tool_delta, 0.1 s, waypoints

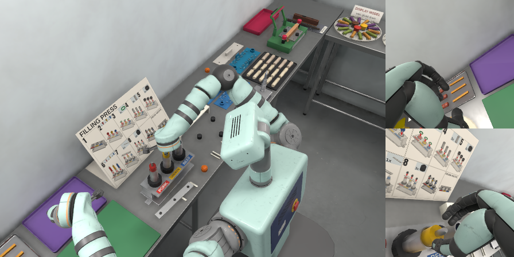R -107 963 757, 0 100 1, -13 -1 99, 31, tips 12 18 104, 20 61 105, 6 62 105. L -359 847 395, 0 100 0, 94 0 -35, 21, tips 14 -16 90, 14 -62 92, 5 -37 63. Base. Camera 1181, 0 75 67, 100 0 0

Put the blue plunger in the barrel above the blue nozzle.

R486529480500500499518t501491500i500508500m500508500 L500501500501501499499t500500501m500500500 B500500500
